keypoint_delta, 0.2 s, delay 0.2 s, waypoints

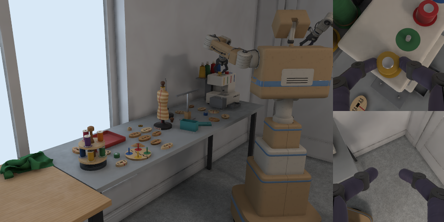R 1044 240 2406, -23 71 67, 95 1 32, 28, tips 0 -23 146, 0 22 147. L 429 440 2464, 0 81 58, 100 4 -7, 25, tips 0 20 145, 0 -21 146. Base. Camera 721, 0 30 95, 100 0 0

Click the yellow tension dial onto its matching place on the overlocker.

R500500500497500499505500502t500500501i500500500 L500509500485500500515501499t500479491i500531486
